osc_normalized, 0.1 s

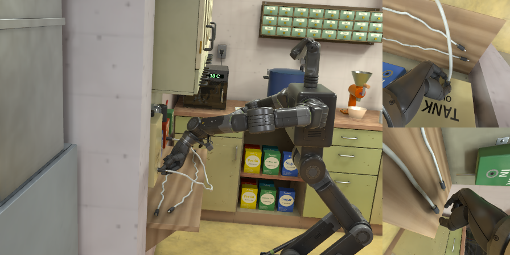R 525 -415 46, -6 -68 -73, 100 -9 0, 16, tips 15 25 125, 15 69 126, 7 43 74, -10 40 66, -21 39 60. L 627 354 174, 69 64 -34, 0 48 88, 1, tips 15 -38 123, 18 -64 126, 7 -45 62, -10 -43 56, -22 -42 51. Base. Camera 457 2012 794, 4 -97 -25, -100 -6 6

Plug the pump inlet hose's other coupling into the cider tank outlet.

[0.007, 0.008, -0.042, 0.001, 0.000, 0.042, 0.67, 0.000, 0.000, 0.000, 0.000, 0.000, 0.000, 0.000, 0.000, 0.000, 0.000, 0.000, 0.000, 0.000, 0.000, 0.000, 0.000, 0.000, 0.000, 0.000, 0.000, 0.000, 1.00, -0.010, 0.062, 0.019, -0.001, -0.069, 0.020, 0.000, 0.000, 0.000, 0.000, 0.000, 0.000, 0.000, 0.000, 0.000, 0.000, 0.000, 0.000]
